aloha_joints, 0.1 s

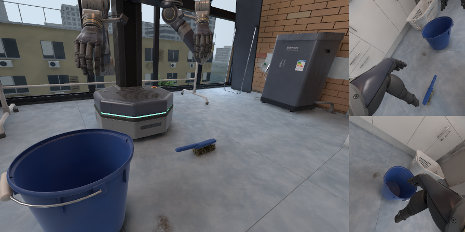R joints 6 16 9 119 -5 -96 4, 454 -298 452, 3 2 -100, 93 -36 2, 96, tips 15 -12 123, 21 106 124, 4 106 125, -13 107 122, -28 104 102. L joints 43 47 -56 117 48 -96 9, 449 129 517, 0 0 -100, -83 55 0, 96, tips 15 12 123, 21 -106 124, 4 -106 125, -13 -107 122, -28 -104 102. Torso joints 105. Camera 1068 -410 529, -76 53 -37, 55 83 6
[0.756, 0.825, -0.970, 2.035, 0.837, -1.677, 0.158, 1.00, 0.015, 0.012, 0.123, 0.021, -0.106, 0.124, 0.004, -0.106, 0.125, -0.013, -0.107, 0.122, -0.028, -0.104, 0.102, 0.104, 0.280, 0.160, 2.070, -0.084, -1.674, 0.070, 1.00, 0.015, -0.012, 0.123, 0.021, 0.106, 0.124, 0.004, 0.106, 0.125, -0.013, 0.107, 0.122, -0.028, 0.104, 0.102, 0.105]

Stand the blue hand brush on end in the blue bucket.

[0.739, 0.863, -0.944, 2.033, 0.866, -1.698, 0.179, 1.00, 0.015, 0.012, 0.123, 0.021, -0.106, 0.124, 0.004, -0.106, 0.125, -0.013, -0.107, 0.122, -0.028, -0.104, 0.102, 0.114, 0.312, 0.154, 2.078, -0.086, -1.712, 0.063, 1.00, 0.015, -0.012, 0.123, 0.021, 0.106, 0.124, 0.004, 0.106, 0.125, -0.013, 0.107, 0.122, -0.028, 0.104, 0.102, 0.085]
